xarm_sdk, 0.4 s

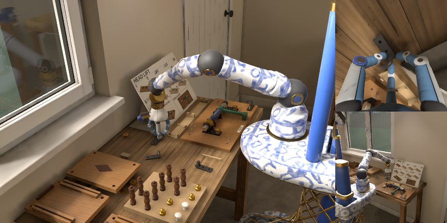R 608 86 23, 0 1 -100, 43 -90 -1, 26, tips 0 -21 146, 19 11 146, -18 10 146. Base. Camera -104 1278 893, 43 -77 -47, -89 -46 -5
arm.set_servo_cartesian([608.1, 85.9, 23.2, -179.7, -0.2, 25.4])
arm.set_gripper_position(155)
arm.move_thumb(0.0, -21.0, 146.4)
arm.move_index(18.6, 10.6, 146.1)
arm.move_middle(-17.7, 10.4, 146.3)
base.move(0.0, 0.0, 0.0)

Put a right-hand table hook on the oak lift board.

arm.set_servo_cartesian([608.2, 85.9, 23.5, -179.7, -0.3, 25.4])
arm.set_gripper_position(104)
arm.move_thumb(0.0, -16.0, 146.4)
arm.move_index(15.6, 8.6, 146.1)
arm.move_middle(-13.7, 8.4, 146.3)
base.move(0.0, 0.1, 0.0)
